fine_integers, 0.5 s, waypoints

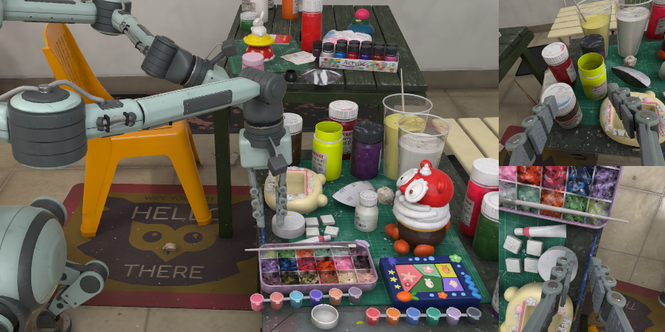R 698 -58 52, 6 0 -100, -100 1 -6, 21. L 706 156 158, 83 19 -53, 23 -97 -1, 69. Camera 658 -895 631, 0 87 -50, 100 -1 -1
69755,-5780,5231,-21776,22045,-640,2115,70598,15623,15814,-26353,-2973,-14588,6939

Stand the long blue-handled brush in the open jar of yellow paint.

68291,-6789,4780,-21758,22010,-795,1321,65243,26518,16965,-28058,-430,-13726,6940
